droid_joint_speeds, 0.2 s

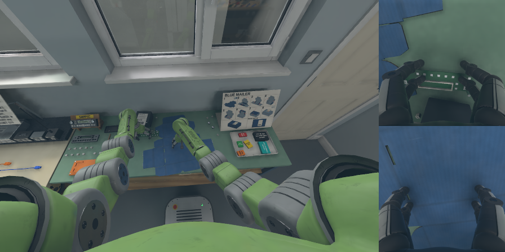R joints -27 18 22 40 29 -96 -34, 515 19 15, 0 0 -100, 0 100 0, 126, tips 19 -72 146, 18 73 147, -18 73 146, -18 -72 147. L joints 15 42 2 30 32 -89 -80, 596 311 20, -1 -10 -100, -1 100 -10, 69, tips 18 43 146, 18 -42 146, -18 -42 146, -18 44 145. Torso joints 830. Base. Camera 103 -4 865, 56 -4 -83, -6 -100 0

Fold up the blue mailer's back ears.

[0.08, -0.06, 0.04, 0.04, 0.02, -0.01, 0.05, 0.00, 0.000, 0.000, 0.000, 0.000, 0.000, 0.000, 0.000, 0.000, 0.000, 0.000, 0.000, 0.000, 0.00, -0.01, 0.01, 0.01, 0.00, -0.01, 0.01, 0.45, 0.000, 0.000, 0.000, 0.000, 0.000, 0.000, 0.000, 0.000, 0.000, 0.000, 0.000, 0.000, 0.000, 0.000, 0.000, 0.00]
